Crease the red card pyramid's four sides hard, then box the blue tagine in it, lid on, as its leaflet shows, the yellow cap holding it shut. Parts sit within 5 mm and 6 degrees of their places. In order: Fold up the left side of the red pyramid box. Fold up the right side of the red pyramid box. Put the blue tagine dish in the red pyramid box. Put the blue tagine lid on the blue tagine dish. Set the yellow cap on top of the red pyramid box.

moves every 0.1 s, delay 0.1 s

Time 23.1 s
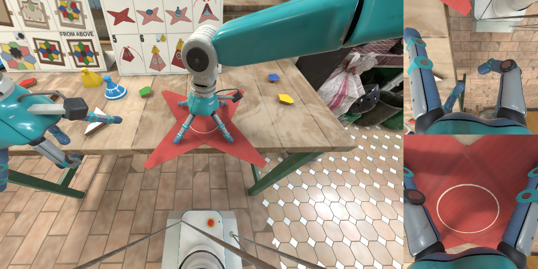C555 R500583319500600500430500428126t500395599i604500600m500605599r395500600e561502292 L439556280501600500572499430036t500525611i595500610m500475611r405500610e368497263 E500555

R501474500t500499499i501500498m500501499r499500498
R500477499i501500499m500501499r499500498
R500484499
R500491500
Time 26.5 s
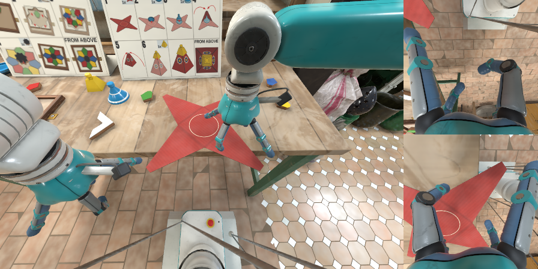C555 R522574298509599492430500429089t500446623i596500608m500548623r405500610e584510285 L446576266493600494571500430036t500525611i595500610m500475611r405500610e377511261 E500555

R529502473497500496500t500508500m500488492 L493521487500500499500
R521504480497500497500t500508500m500487490 L492522491501500498500
R513509488t500508498m500489492 L497525497
R506513494499500499500t500508495m500491496 L501525500502500499500
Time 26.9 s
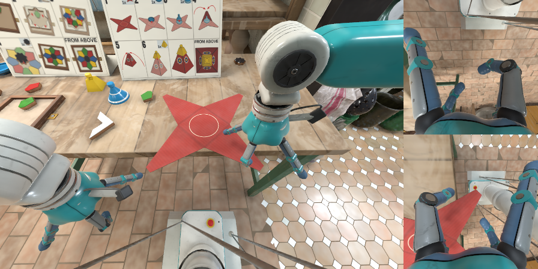C555 R534577287514598487430500429061t500457623i596500608m500530613r405500610e596511280 L444588261494600495571500430036t500525611i595500610m500475611r405500610e377516255 E500555

R503515497t500510492m500497499 L502521502502500499500
R500515499t500511490m500496499 L501514501501500499500
R499513500t500511492 L500506500
R500509500t500508496
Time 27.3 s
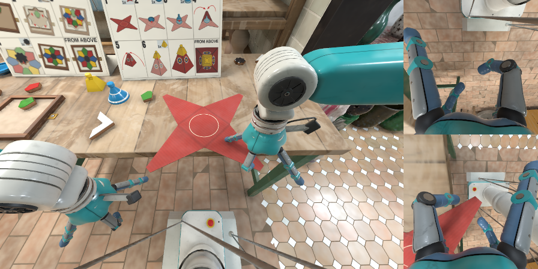C555 R535583287514598487430500429045t500468614i596500608m500526611r405500609e595513278 L444595262496600496571500430036t500525611i595500610m500475611r405500610e378518254 E500555

R501506499t500502501i499500501m500493497
Rt500505499i497500502m500484491r504500503
Rt500512494i495500504m500477484r507500506
Rt500501499i500500499m500506503r502500501
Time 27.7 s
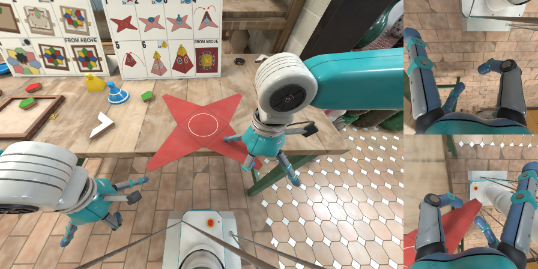C555 R535584287512599489430500429027t500475612i594500610m500516606r403500608e596514277 L444595262496600496571501430036t500525611i595500610m500475611r405500610e378518254 E500555

Ri503500498r503500502
Rt500494502
Rt500498501 L500499501
Rm500503501
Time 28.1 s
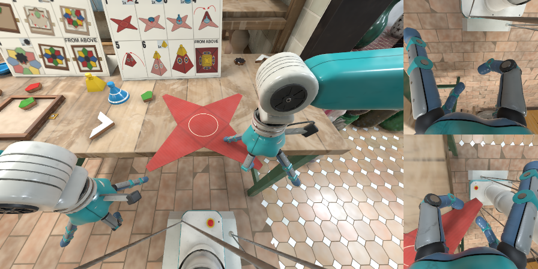C555 R535584287512599489430500429036t500475611i596500608m500524611r404500609e596514277 L444595262496600496571501430036t500525611i595500610m500475611r405500610e378518254 E500555

hold
hold
hold
Rr502500501 L502505503501500499500
Rr502500501 L503510507
